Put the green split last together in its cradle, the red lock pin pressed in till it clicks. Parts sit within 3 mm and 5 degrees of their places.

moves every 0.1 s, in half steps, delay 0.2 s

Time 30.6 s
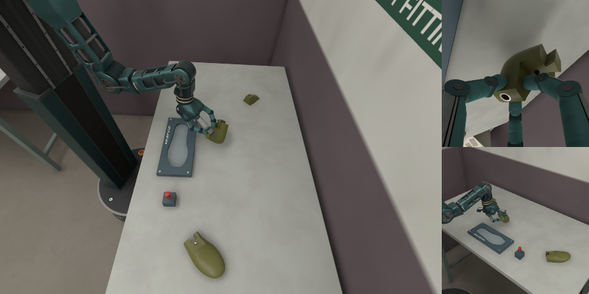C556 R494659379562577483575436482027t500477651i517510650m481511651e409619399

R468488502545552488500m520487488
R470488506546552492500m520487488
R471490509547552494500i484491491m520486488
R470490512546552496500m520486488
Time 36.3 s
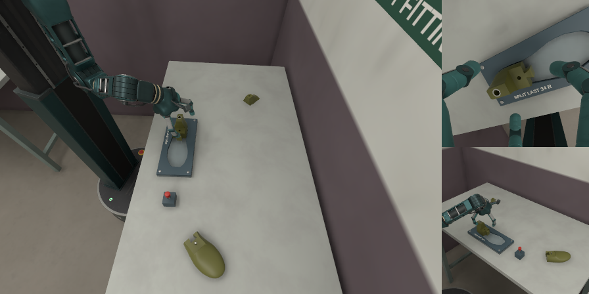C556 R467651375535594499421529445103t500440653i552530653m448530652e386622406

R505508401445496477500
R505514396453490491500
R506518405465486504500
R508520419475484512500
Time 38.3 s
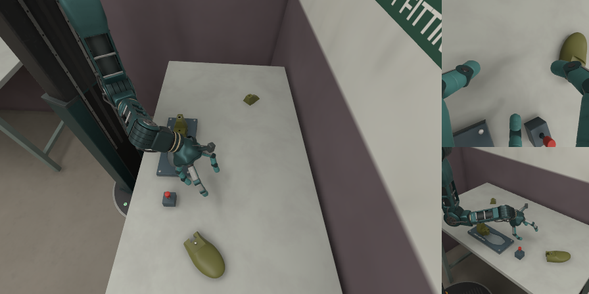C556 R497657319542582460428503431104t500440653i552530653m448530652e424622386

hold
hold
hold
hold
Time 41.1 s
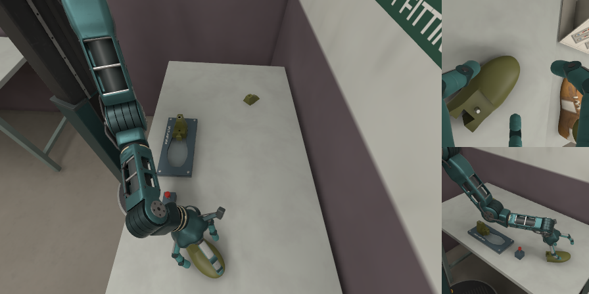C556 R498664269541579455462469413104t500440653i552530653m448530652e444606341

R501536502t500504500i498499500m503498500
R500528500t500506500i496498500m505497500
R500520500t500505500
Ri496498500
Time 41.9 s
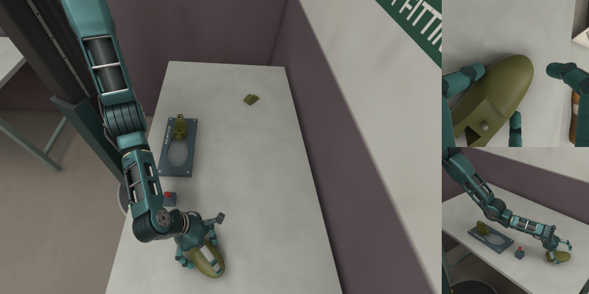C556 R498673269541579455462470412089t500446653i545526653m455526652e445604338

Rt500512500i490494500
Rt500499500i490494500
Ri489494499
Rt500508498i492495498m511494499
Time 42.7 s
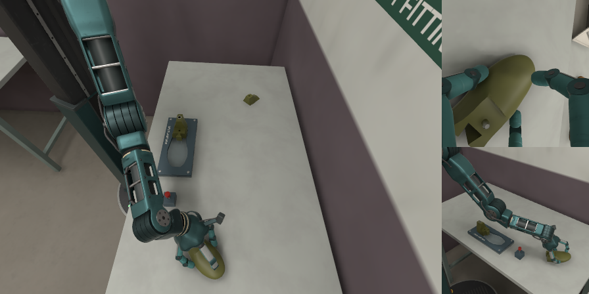C556 R498673269541579455462470412059t500453652i514508644m456525652e445604338

Ri495497499
Ri500500502
Rm538478486
R500500500
R500490500t500532491i499500500
R498476501500502500500
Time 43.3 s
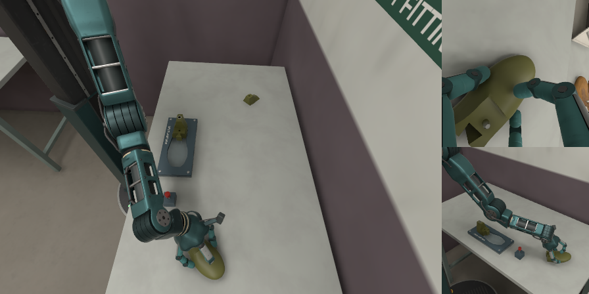C556 R498673269541579455462469413052t500454652i506503642m456525652e445604339

R494462501502506499500
R481456508503512496500
R448468521505530493500
R415482537509550486500
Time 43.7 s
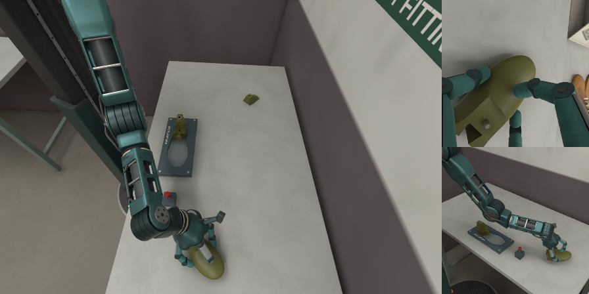C556 R496666269540579454458471414052t500454652i505503641m456525652e443607342

R396484547510562481500m539479486
R391476550508564477500m539479486
R392470552506562477500m539479486
R393468555506558477500m539479486
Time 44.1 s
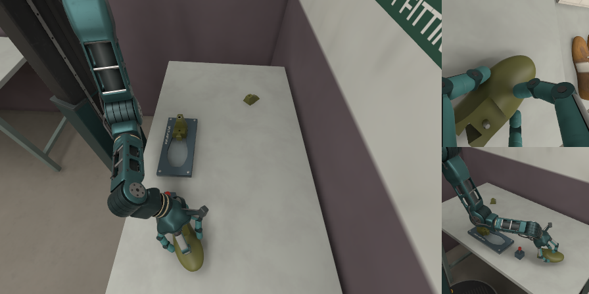C556 R475662279528579445423485439052t500454652i505503641m456525652e431618364

R397470562507556476500m539479486
R400474568509556475500m540480486
R403474573510558476500m540480486
R408472577513556477500t500531491m540480486
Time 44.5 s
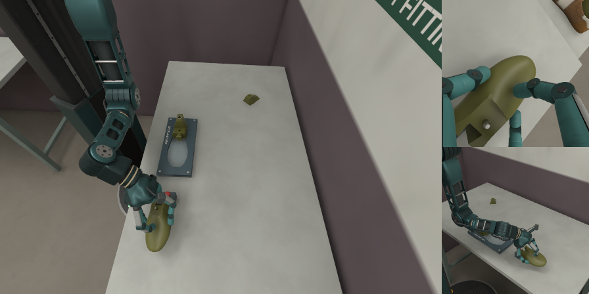C556 R451656292518578440403504477052t500454652i505503641m456525652e425622388

R418472571513552482500m540480486
R429474563513548486500m540480486
R443478551510540490500m540480486
R456482537508530493500m540480486
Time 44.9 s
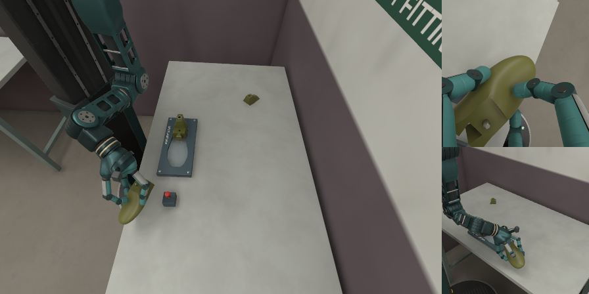C556 R435651307508582443403519513052t500454652i505503641m456525652e431620406

R475490520505516497500m540480486
Rm540481486
Rm540481486
Rm540481486
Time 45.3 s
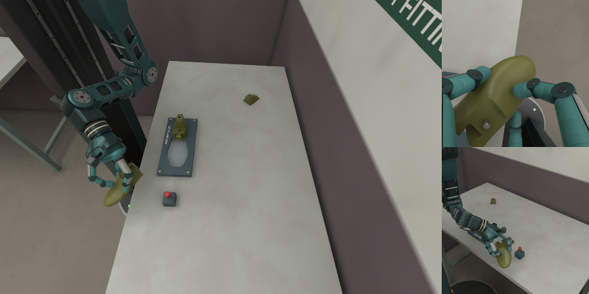C556 R427648314502584446408522532052t500455652i505503641m456525652e435619410

Rm540481486
Rm541481486
Rm541481486 B500500502
Rm541481486 B500500509
Rm541481486 B500500518
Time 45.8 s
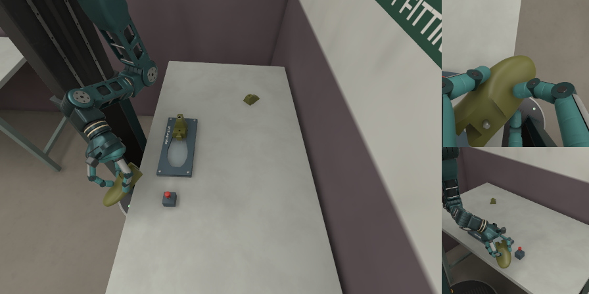C556 R427648314501584446408522532052t500454652i505503641m456525652e435619410

Rm541482486 B500500528
Rm541482486 B500500537
Rm541482486 B500500546
Rm541482486 B500500553
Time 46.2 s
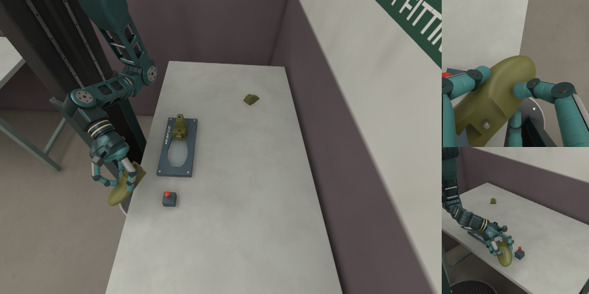C556 R433648316506584447405522524052t500455652i505503641m456525652e433619412

Rm541482486 B500500559
Rm541482486 B500500565
R502498501m541482486 B500500571
Rm541483486 B500500575
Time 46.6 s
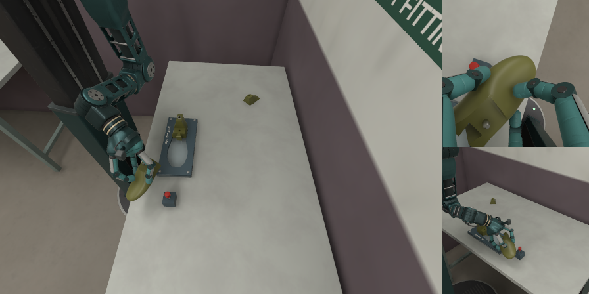C556 R447648322515584448403522507052t500455652i505503641m456525652e430619416

Rm542483486 B500500577
Rm542483486 B500500579
Rm542483486 B499500580
Rm542483486 B499500580
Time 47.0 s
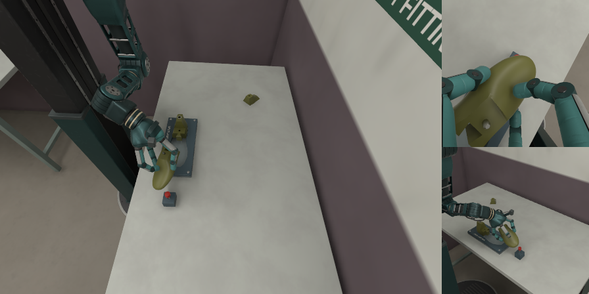C556 R464648333527584453404522484052t500455652i505503641m456525652e425619421

Rm542483486 B500500578
Rm542483486 B500500575
R500500500m542483486 B500500571
Rm542484486 B500500566
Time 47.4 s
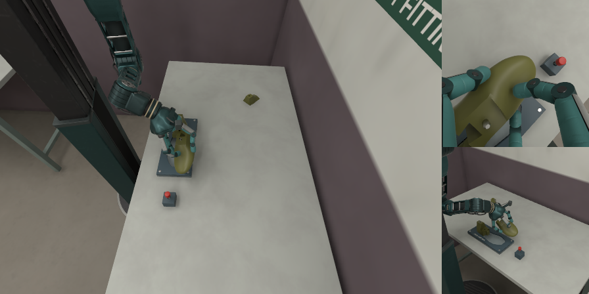C556 R477648349537584461410522462052t500455652i505503641m456525652e418619425

Rm542484486 B500500560
Rm542484486 B500500553
Rm542484486 B500500546
Rm542484486 B500500538
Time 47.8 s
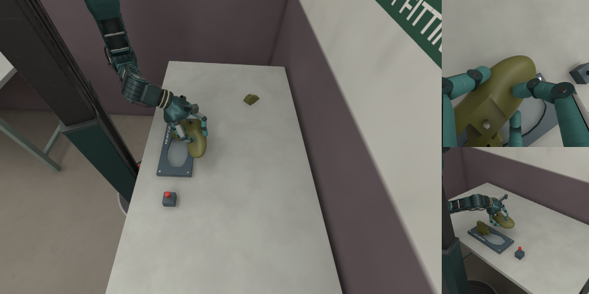C556 R485648362544584469419522445052t500455652i505503641m456525652e412619426

Rm542484486 B500500529
Rm543484486 B500500520
Rm543485486 B500500510
R499498497m543485486
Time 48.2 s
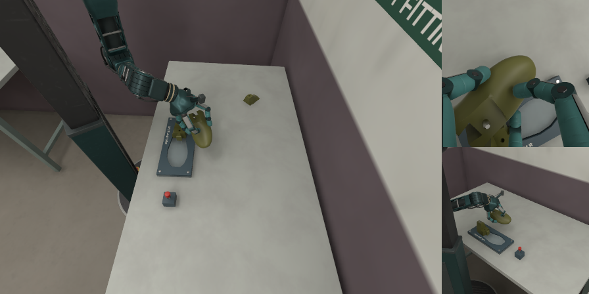C556 R487648369546584473424522438052t500455652i505503641m456525652e410619427

Rt499531491m543485486
Rt499531491m543485486
Rm543485486
Rm543485486
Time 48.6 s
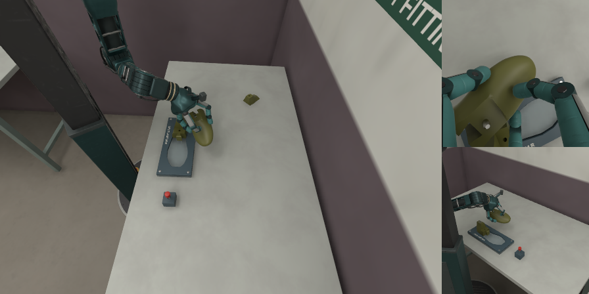C556 R488648370547584473425522438052t500455652i505503641m456525652e410619426

Rt499530491m543485485
Rt499530491m543485485
Rt499530491m543485485
Rm543485486
Rm543486486
R492502498501502510500m543486486
R478508490501504526500m543486486
R461510484498508538500m543486486
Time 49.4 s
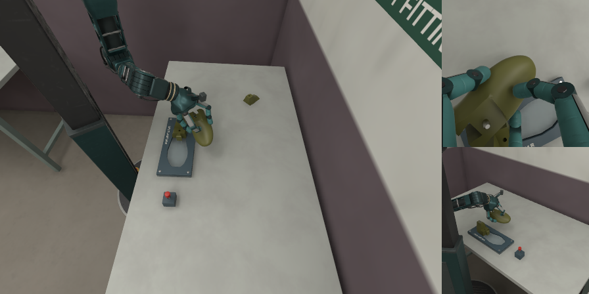C556 R487648370544586473424519438052t500454652i505503641m456525652e410619426

R444508481493516547500t499530492m543486486
R435510481479522543500t499530492m543486486
R430512480457520530500t499530492m544486486
R439518485451512520500t499530492m544486486
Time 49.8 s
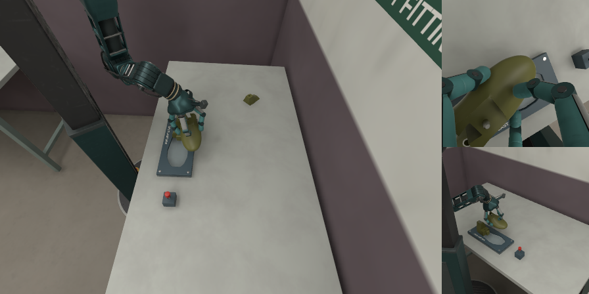C556 R473652364509591459415485449052t500454652i505503641m456525652e410620421

R461528491465504512500t499530491m544486485
R481536496483502506500t499530491m544486485
R495532497t499530491m544487485
R501520498t499530492m544487486
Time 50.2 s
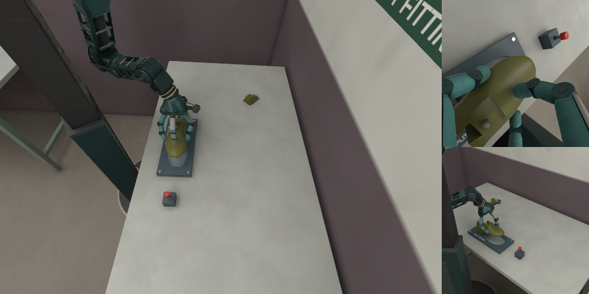C556 R465657362500580440415468458052t500454652i505503641m456525652e397616426

Rt499530492m544487486
Rt499530492m544487485
Rt499530492m544487485
Rt499530492m544487485
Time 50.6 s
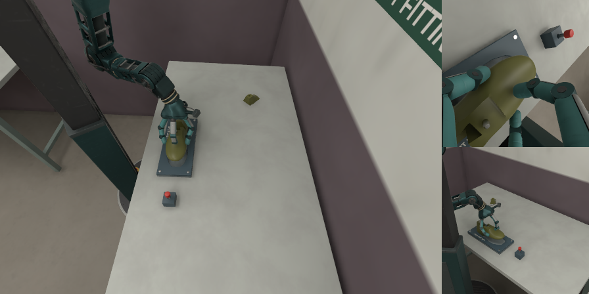C556 R465660362500580440415468458052t500454652i505503641m456525652e396615426

R500502500t499530492m544487485
R500506500498498499500t499530492m544487485
R499510502t499529492m544487485
R499510502t499529492m544487485
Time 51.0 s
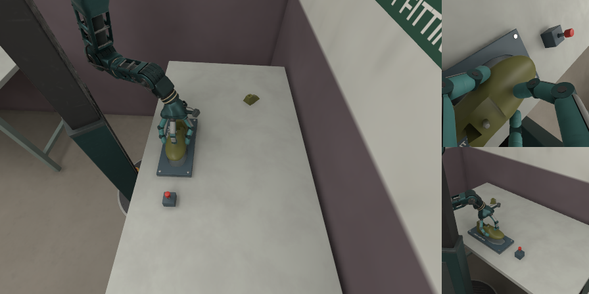C556 R465661362500580439415468457052t500454653i505503641m456525652e396615426

R500508500t499529492m544487485
R500508500t499529492m544488485
R500510500t499529492m544488485
R500510500t499529492m544488485
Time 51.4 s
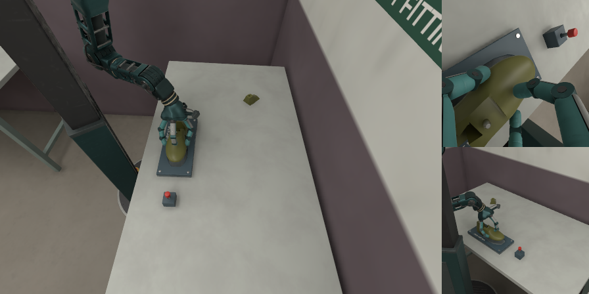C556 R465663362501579439415468457052t500454653i505503641m456525652e395615427

R500510500t499529492m544488485
R499510502t499529492m544488485
R499510502t499529492m544488485
R500508500t499529492m544488485
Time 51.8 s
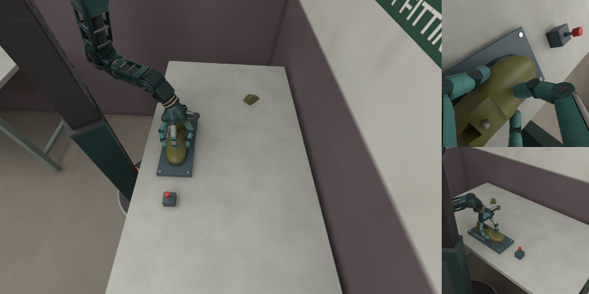C556 R465665362501579439415468457052t500454653i505503641m456525652e395615427

R500508500t499529492m544488485
R500510500t499529492m544488485
R500510500t499529492m544488485
R500510500t499529492m545488485
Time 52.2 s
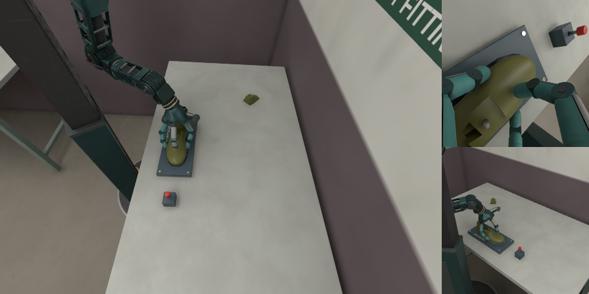C556 R465668362501579439415468457052t500454653i505503641m456525652e395615427

R502510501t499529492m545488485
R502510501t499529492m545489485
R500506500t499529492m545489485
Rt499529492m545489485
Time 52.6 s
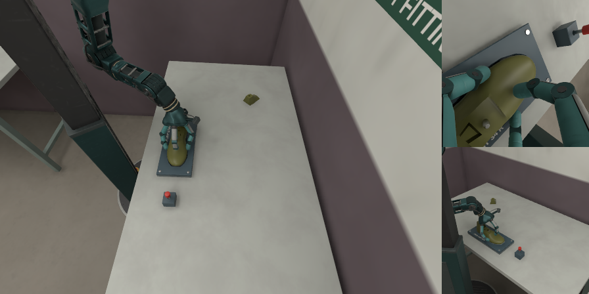C556 R465670362501579439415468457052t500454653i505503641m456525652e395615426

Rt499528492m545489485
Rt499528492m545489485
Rt499528492m545489485
Rt499515497m523491496
Rt500501500m500500501
R498500499t500499500i501501500m499500500
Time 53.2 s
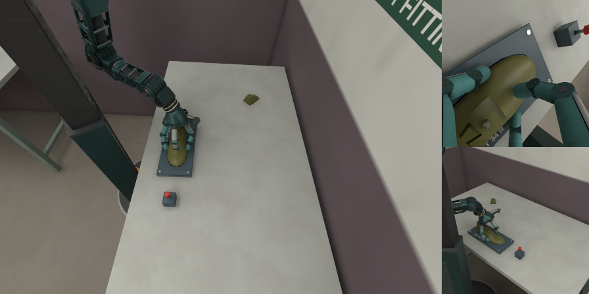C556 R465670362501580439415468457052t500454652i505503641m456526652e395615427

Rt500498500i502501500m499501500
Rt500499500i503502501m499501500
R500502500t500498500m498501500
Rt500491500i516510507m493504500
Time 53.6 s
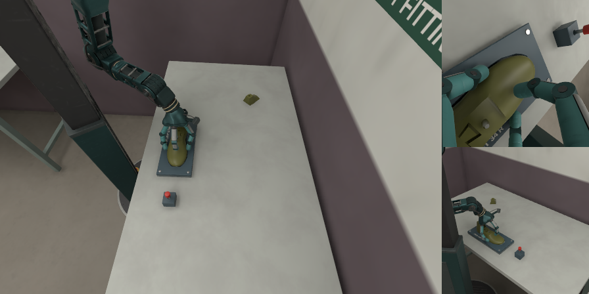C556 R465670362501580439415468457056t500452652i506504642m454527652e395615427

Rt500486500i528516509m488507500
Rt500484500i533519509m487507500
Rt500486499i527516505m488507499
Rt500489499i517510502m490506499
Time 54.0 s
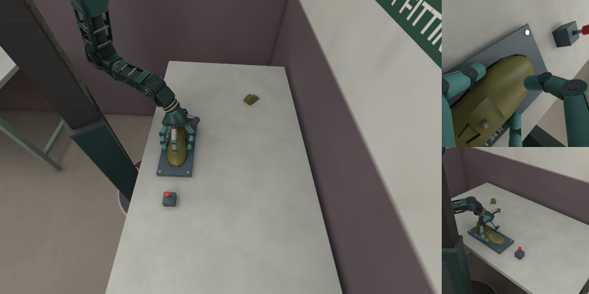C556 R465669362501579439415468457089t500442653i535520652m447531653e395615427

R499502502t500491499i509505500m491505498
R499490502t500504500m503498500
R500474500t500513501i497498500m510494500
R502458501t500517501i491495500
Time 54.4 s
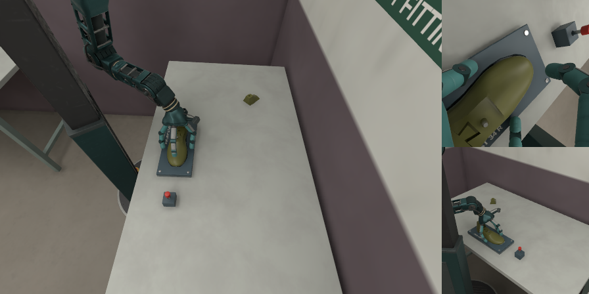C556 R465667362501580440415468457105t500438652i547527652m443533652e395615427

R523460516507488492500i490494500m511494500
R554472538516472484500i490494500m511494500
R578486557521462480500t500505500i490494500m511494500
R592496568522454474500t500509500i490494500m510494500
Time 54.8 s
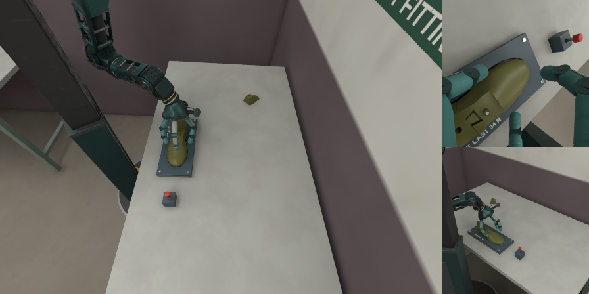C556 R473660368515583447420478444076t500452653i536521653m457525652e396615426

R598500571522450471500t500512500i495497500m510494500
R597502575519448472500t500513500i496497500m510494500
R595502579516448477500t500505499i493496498m506497499
R593502582514450480500t500514495i480489492m517490494
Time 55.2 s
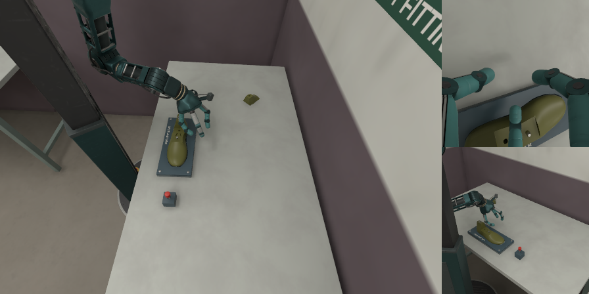C556 R495660385547583471445502417052t500466653i529517653m469518652e401618421

R592504584511452485500t500502500i499500500m503498500
R591508586507452492500t500507498i495497498m507496498
R589512589503454502500t500496502i510506504m495503503
R588514591501456510500
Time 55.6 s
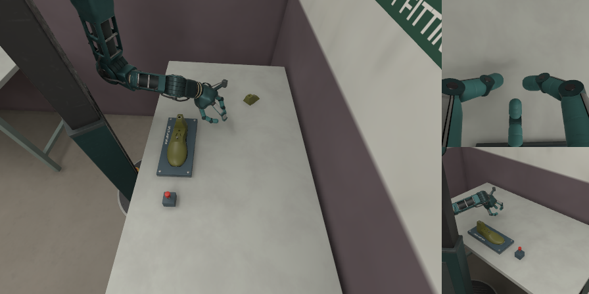C556 R513661401559580493474510404037t500472651i521512650m476514651e412621411

R583512595500458521500
R578508601497460529500t500498501
R573502605498462536500
R567498607499464541500
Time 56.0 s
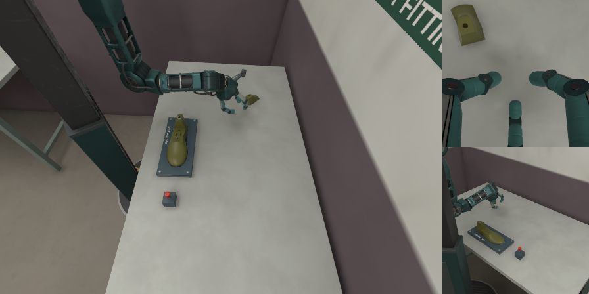C556 R532664425544589510507508401046t500469652i527515652m473516652e438621406

R553498591499470537500
R537502568501478526500
R519510539501488514500
R504516514501494505500
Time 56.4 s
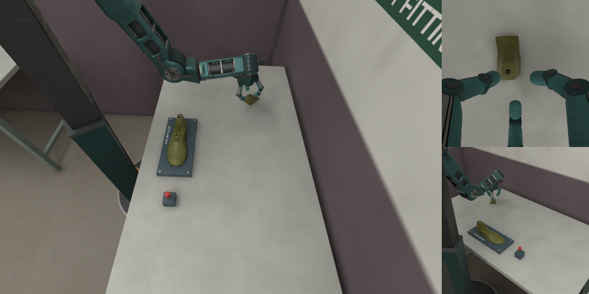C556 R542665443518597516524511404046t500469653i527516652m473516652e468609411

R498516499
hold
hold
hold
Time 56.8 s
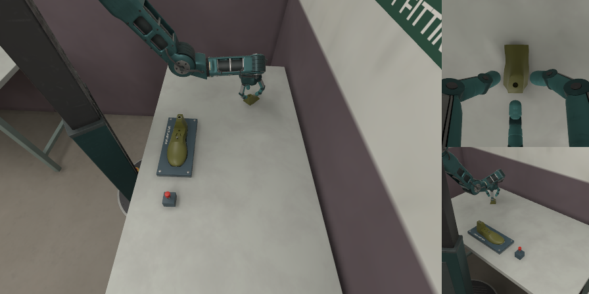C556 R542667444517597517526512404046t500469653i527516652m473516652e472607412

R502514501500502500500
R501524498
R501524498
R501520498
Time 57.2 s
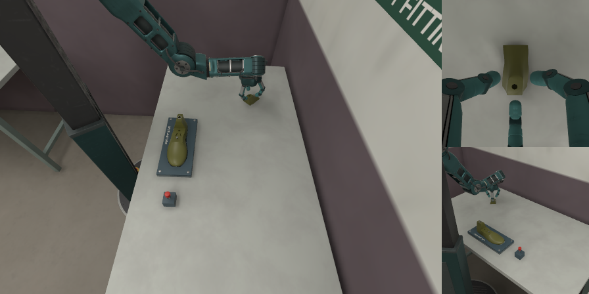C556 R543670444517597516525512404046t500469653i527516652m473516652e472607412

R500512500
R500504500
hold
Rt500503500i498499500m502499500
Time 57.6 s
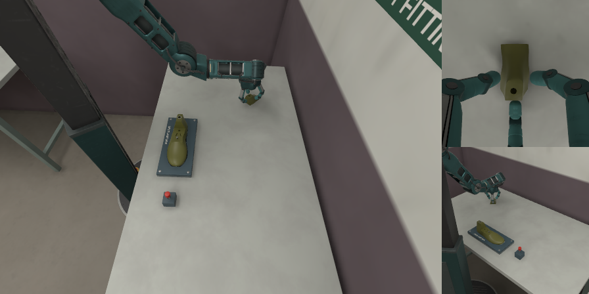C556 R543673444517597516525512404046t500469653i527516652m473516652e473606412

Rt500505500i496498500m504498500
Rt500505500
Rt500505500i496498500m504498500
Rt500505500i496498500m504498500
Rt500505500i496498500m504498500
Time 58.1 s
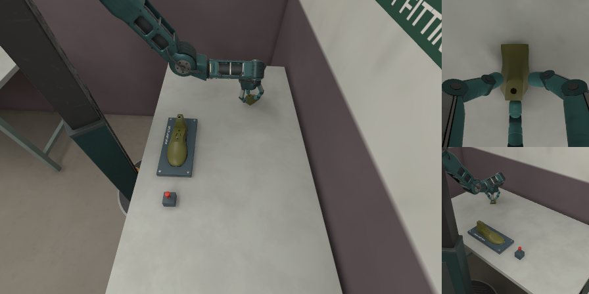C556 R543673444517597516525512404036t500475653i523513652m477513652e473606412

Rt500505500i496498500m504498500
Rt500505500i496498500m504498500
Rt500501500i496497500m501500500
Rt500506497i493496497m507496497
Rt500511495i486492493m514492493
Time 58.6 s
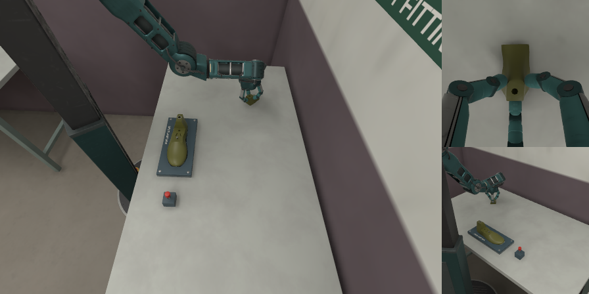C556 R543672444517597516525512404028t500479653i519511653m480512653e473606412

Rt500512495
Rt500511495
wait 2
R500490500t500511495i486492493m513492493
R500478500i486492492
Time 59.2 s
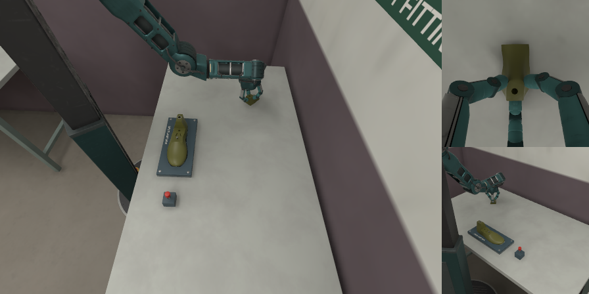C556 R543673444517597516525512404026t500480652i518511652m481511652e472607412

R500466500m514492493
R503458499498494499500t500512495i485491492
R517460494488474497500t500513494i484491491m516491492
R533462491477456491500t500515493i482490490m517490491
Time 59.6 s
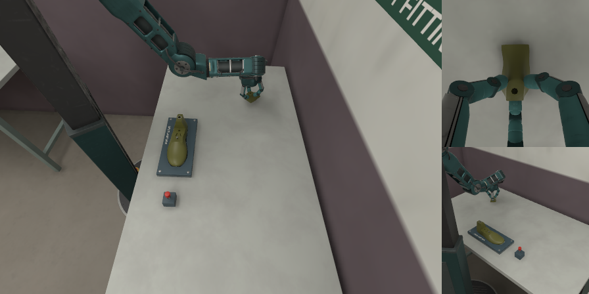C556 R543666444517597516526511404025t500480652i518511652m481511652e472607412

R540458491476448481500
R539452488480446470500
R533452487485452461500
R526456487489458456500
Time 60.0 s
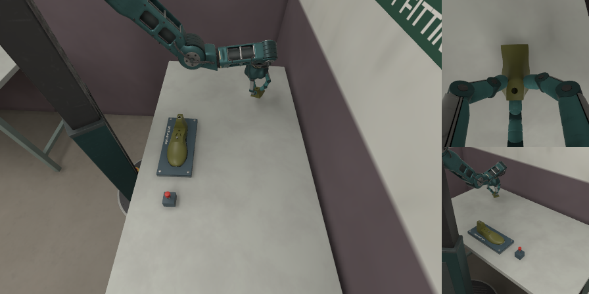C556 R551657441527596508559490420024t500480652i518510652m482510652e480600414

R519464491490464457500
R517472494490470462500
R516480496491478467500
R513484498494484475500
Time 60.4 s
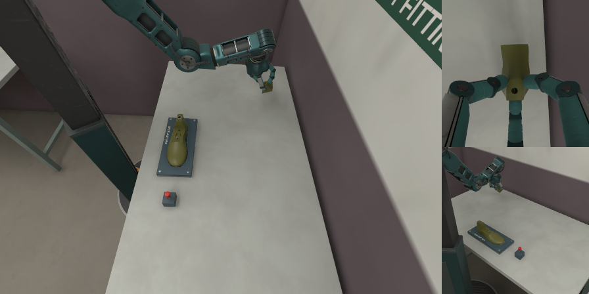C556 R557648439553584512572463441024t500480652i518510652m482510652e475605414

R505492499496492486500
hold
hold
hold
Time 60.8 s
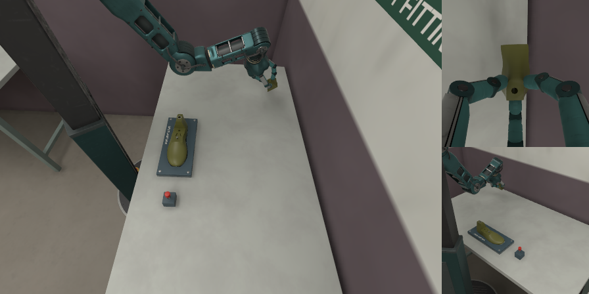C556 R559646439562577514571453448024t500480652i518510652m482510652e472607413

R500500500
B495500500
B486500500
B476500500
Ri484489491m516489491 B466500501
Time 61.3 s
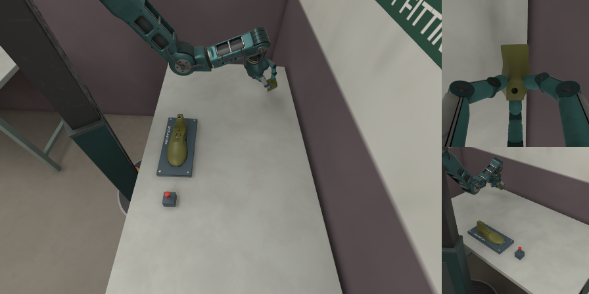C556 R558646438561578514571453448024t500480652i518510652m482510652e470607412

Ri484489491m516489491 B458500501
Ri484489491m516489491 B450500501
Ri484489491m516489491 B444500501
Ri484489491m516489491 B439500501
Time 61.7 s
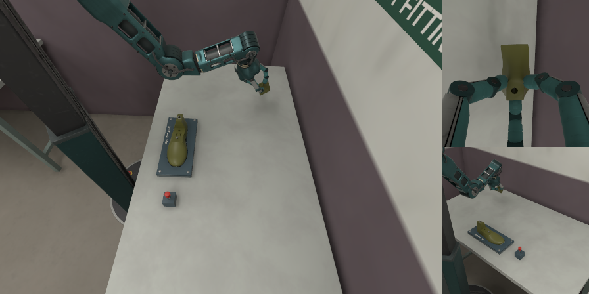C556 R545646429562578514571453448024t500480652i518510652m482510652e455607402

Ri484489491m516489491 B436500501
Ri484489491m516489491 B434500502
Ri484489490m516489491 B433500502
Ri484489490m516489491 B434500501
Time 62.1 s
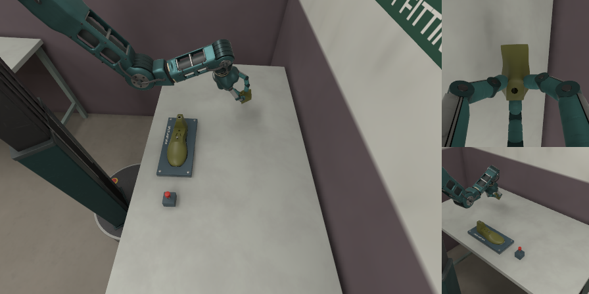C556 R522646414561578514571453448024t500480652i518510652m482510652e432607386

Ri484489491m516489491 B436500501
Ri484489491m516489491 B440500501
Ri484489491m516489491 B445500501
Ri484489491m516489491 B452500501
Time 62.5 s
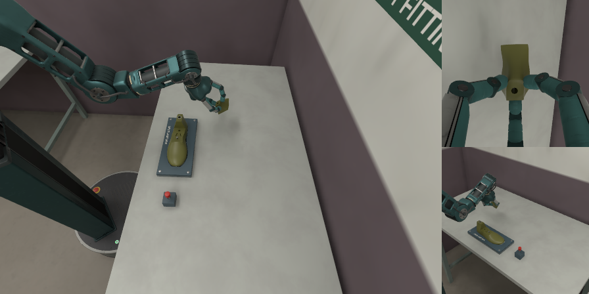C556 R495646395562577515571453448024t500480652i518510652m482510652e409607370

Ri484489491m515489491 B459500501
Ri484489491m515489491 B468500501
Ri485489491m515489491 B478500500
Ri485488491m515489491 B487500500
